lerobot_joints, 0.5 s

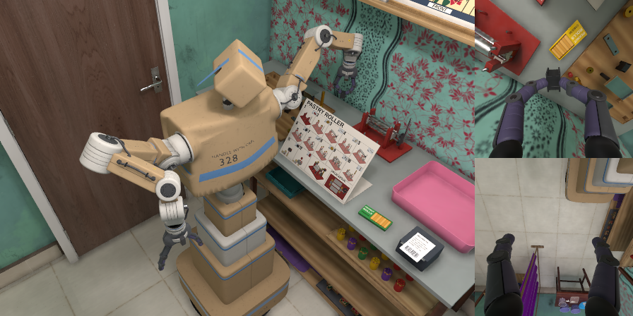R joints -14 134 16 133 -56 27 64, 274 -383 229, 0 0 -100, 0 100 0, 126, tips 0 -74 146, 0 74 147. L joints 33 131 -88 73 -52 45 89, -48 743 211, -1 0 -100, -77 -63 0, 16, tips 0 16 145, 0 -16 146. Torso joints 505. Base. Camera 963 -651 1345, -58 42 -69, 60 80 -2
{"right_j1.pos": -13.7, "right_j2.pos": 134.0, "right_j3.pos": 16.2, "right_j4.pos": 133.1, "right_j5.pos": -56.0, "right_j6.pos": 27.1, "right_j7.pos": 63.9, "right_grip.pos": 100, "right_thumb_x.pos": 0.0, "right_thumb_y.pos": -74.4, "right_thumb_z.pos": 146.1, "right_index_x.pos": 0.0, "right_index_y.pos": 73.6, "right_index_z.pos": 146.7, "left_j1.pos": 32.9, "left_j2.pos": 130.7, "left_j3.pos": -88.0, "left_j4.pos": 72.8, "left_j5.pos": -51.7, "left_j6.pos": 45.3, "left_j7.pos": 88.7, "left_grip.pos": 13, "left_thumb_x.pos": 0.0, "left_thumb_y.pos": 16.0, "left_thumb_z.pos": 144.7, "left_index_x.pos": 0.0, "left_index_y.pos": -16.5, "left_index_z.pos": 145.7, "t1.pos": 505.3, "forward.pos": 0.0, "left.pos": 0.0, "turn_left.pos": 0.0}

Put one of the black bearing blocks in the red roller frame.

{"right_j1.pos": -13.3, "right_j2.pos": 133.8, "right_j3.pos": 16.0, "right_j4.pos": 133.4, "right_j5.pos": -56.2, "right_j6.pos": 27.1, "right_j7.pos": 63.9, "right_grip.pos": 100, "right_thumb_x.pos": 0.0, "right_thumb_y.pos": -74.4, "right_thumb_z.pos": 146.1, "right_index_x.pos": 0.0, "right_index_y.pos": 73.6, "right_index_z.pos": 146.8, "left_j1.pos": 33.1, "left_j2.pos": 130.9, "left_j3.pos": -88.2, "left_j4.pos": 72.9, "left_j5.pos": -51.6, "left_j6.pos": 45.3, "left_j7.pos": 88.5, "left_grip.pos": 1, "left_thumb_x.pos": 0.0, "left_thumb_y.pos": -15.1, "left_thumb_z.pos": 126.7, "left_index_x.pos": 0.0, "left_index_y.pos": 29.4, "left_index_z.pos": 113.7, "t1.pos": 505.3, "forward.pos": 92.7, "left.pos": 19.8, "turn_left.pos": 0.1}
